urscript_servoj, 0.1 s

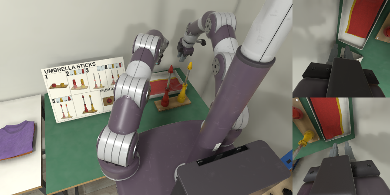R joints 14 39 16 72 5 35 -106, 600 -310 997, 29 -1 -96, 96 -3 29, 24. L joints -35 53 8 63 -29 35 -36, 604 -117 995, 49 -1 -87, -87 3 -49, 24. Torso joints 746. Base. Camera -224 231 1680, 63 -26 -74, -33 -94 5
servoj([0.2419, 0.6864, 0.2865, 1.2609, 0.0960, 0.6159, -1.8470]) # right
rq_move(190) # right
servoj([-0.6104, 0.9251, 0.1323, 1.0984, -0.5004, 0.6077, -0.6347]) # left
rq_move(190) # left
set_torso([0.746])
set_base([0.000, 0.000, 0.0000])

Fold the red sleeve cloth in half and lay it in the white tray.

servoj([0.2401, 0.5631, 0.2815, 1.3259, 0.1121, 0.6191, -1.8549]) # right
servoj([-0.6159, 0.8217, 0.1246, 1.1490, -0.5179, 0.6388, -0.6339]) # left
